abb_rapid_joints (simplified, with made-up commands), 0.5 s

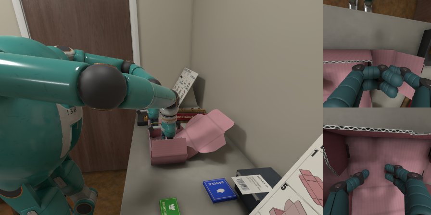R joints 87 35 -89 78 94 -63 -37, 504 -43 23, 0 15 -99, -11 98 15, 35, tips 0 -26 145, 12 25 146, -12 25 146. L joints 79 39 -76 92 76 -90 -18, 449 116 36, -2 17 -98, -3 98 17, 0, tips 0 31 129, 12 23 91, -12 21 94. Torso joints 481. Base. Camera 430 -646 425, 8 94 -33, 100 -9 -2
T_ROB_R: MoveAbsJ [87.4,35.1,-89.1,77.7,93.6,-62.9,-37.3], v10, fine, tool0;
T_ROB_R: g_MoveTo 34.5;
T_ROB_R: Set_thumb [0.0,-26.5,144.8];
T_ROB_R: Set_index [11.5,25.1,146.2];
T_ROB_R: Set_middle [-11.5,25.2,146.2];
T_ROB_L: MoveAbsJ [78.7,38.8,-76.4,92.5,75.6,-90.3,-18.0], v10, fine, tool0;
T_ROB_L: g_MoveTo 0.0;
T_ROB_L: Set_thumb [0.0,30.8,129.3];
T_ROB_L: Set_index [11.5,22.9,90.5];
T_ROB_L: Set_middle [-11.5,21.3,93.6];
Set_torso [481.5];
Set_base [0.0,0.0,0.0];

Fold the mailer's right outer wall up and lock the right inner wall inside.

T_ROB_R: MoveAbsJ [89.9,38.4,-85.5,84.3,94.0,-64.5,-53.8], v100, fine, tool0;
T_ROB_R: g_MoveTo 33.6;
T_ROB_R: Set_thumb [0.0,-26.4,145.1];
T_ROB_R: Set_index [11.5,24.8,146.6];
T_ROB_R: Set_middle [-11.5,24.9,146.6];
T_ROB_L: MoveAbsJ [78.3,38.5,-77.0,91.8,74.9,-90.0,-18.0], v10, fine, tool0;
T_ROB_L: Set_thumb [0.0,30.8,129.7];
T_ROB_L: Set_index [11.5,20.3,96.9];
T_ROB_L: Set_middle [-11.5,21.2,93.9];
Set_base [0.0,-0.1,0.0];
